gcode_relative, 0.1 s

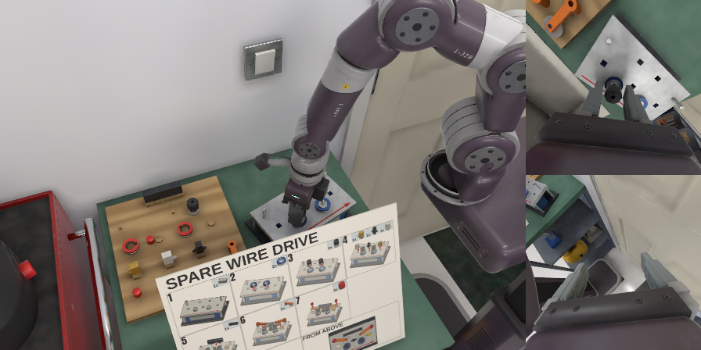R 271 -234 188, 32 59 -74, 82 -56 -9, 94. L 180 441 107, -1 4 -100, 70 -72 -4, 38. Base. Camera -293 706 884, 59 -23 -77, -36 -93 0

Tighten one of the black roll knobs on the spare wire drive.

T2 G91 G1 X0.3 Y0.4 Z0.5 A-0.8 B0.1 C0.0 S38.2
